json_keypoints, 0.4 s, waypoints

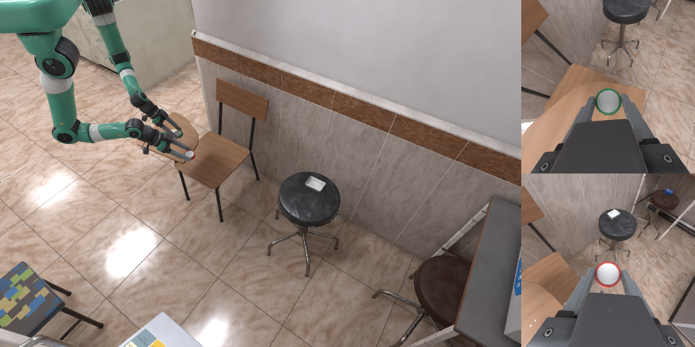R 288 -170 894, 69 6 -72, 10 -100 1, 49. L 183 82 782, 56 -9 -82, -14 -99 2, 49. Base. Camera 586 -1070 1880, 1 62 -79, 100 -4 -2
{"right": {"points": [205.2, -178.0, 981.0, 284.1, -136.1, 893.9, 290.9, -204.6, 894.3]}, "left": {"points": [116.0, 93.5, 880.8, 178.4, 48.3, 782.6, 188.1, 116.4, 781.5]}, "base": [0.0, 0.0, 0.000]}

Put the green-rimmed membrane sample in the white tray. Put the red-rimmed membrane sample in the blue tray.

{"right": {"points": [205.5, -177.8, 980.9, 284.1, -136.6, 893.5, 290.9, -203.4, 893.9]}, "left": {"points": [116.2, 93.4, 880.6, 178.8, 49.0, 782.4, 188.2, 115.3, 781.3]}, "base": [4.4, -4.4, 0.007]}
